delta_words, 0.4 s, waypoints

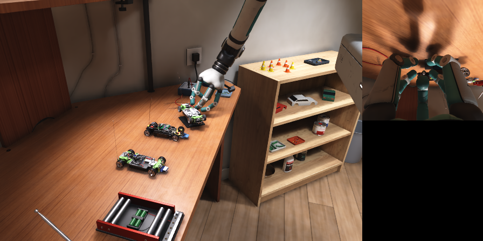R 60 434 971, -52 84 -18, -45 -45 -77, 33, tips 0 -29 146, 27 -9 147, 14 19 149, 13 -17 93, -22 -6 148. Camera 475, 0 46 89, 100 1 0

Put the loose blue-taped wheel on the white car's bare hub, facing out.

R right 2 up 2 away 2 open 1t500500500i500500500m501501498r500501500l499499499
